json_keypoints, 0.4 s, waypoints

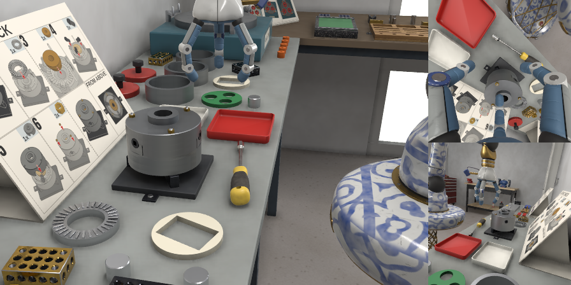R 454 -80 181, -1 0 -100, -20 98 1, 87, tips 0 -56 147, 42 24 147, -42 24 147. Base. Camera 264 733 426, 21 -88 -42, -97 -24 0
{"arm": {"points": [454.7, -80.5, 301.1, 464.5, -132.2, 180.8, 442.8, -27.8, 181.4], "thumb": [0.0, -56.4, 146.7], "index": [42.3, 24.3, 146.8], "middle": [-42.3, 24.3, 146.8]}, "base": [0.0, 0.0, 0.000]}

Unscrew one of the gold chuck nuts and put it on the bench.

{"arm": {"points": [533.2, -25.7, 296.2, 544.9, -59.9, 176.1, 523.2, 9.4, 176.2], "thumb": [0.0, -41.9, 144.2], "index": [24.7, 14.6, 132.7], "middle": [-24.7, 14.6, 132.7]}, "base": [0.0, -0.2, 0.000]}
